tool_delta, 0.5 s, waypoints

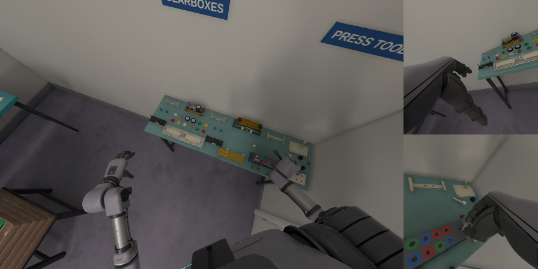R 486 830 138, 0 100 0, 95 0 32, 10, tips 15 33 124, 21 58 125, 5 58 125, -12 43 56, -28 40 51. L -355 701 107, 1 97 23, 10 23 -97, 96, tips 15 12 123, 26 -105 124, 5 -106 125, -16 -106 122, -40 -102 103. Base. Camera 933, 0 93 36, 100 0 0

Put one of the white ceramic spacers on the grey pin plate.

R501500508500500500490t501512497i500495498m500495498r500499501l500499501 L501500500 B500500500
